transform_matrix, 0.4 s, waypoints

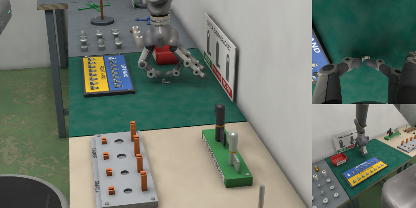R 651 -39 802, 5 -1 -100, 99 -12 5, 9, tips 0 -17 158, 30 122 159, 0 15 160, -30 122 159. Camera 521 -1571 1446, 6 90 -43, 100 -8 -2
matrix: 0.122 0.991 0.051 0.651 0.993 -0.122 -0.005 -0.039 0.001 0.051 -0.999 0.802; gripper: 0.009; thumb: 0.000 -0.017 0.158; index: 0.030 0.122 0.159; middle: 0.000 0.015 0.160; ring: -0.030 0.122 0.159

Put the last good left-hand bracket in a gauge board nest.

matrix: 0.122 0.991 0.061 0.651 0.992 -0.122 -0.002 -0.038 0.006 0.060 -0.998 0.791; gripper: 0.000; thumb: 0.000 -0.013 0.158; index: 0.030 0.125 0.156; middle: 0.000 0.009 0.160; ring: -0.030 0.124 0.157
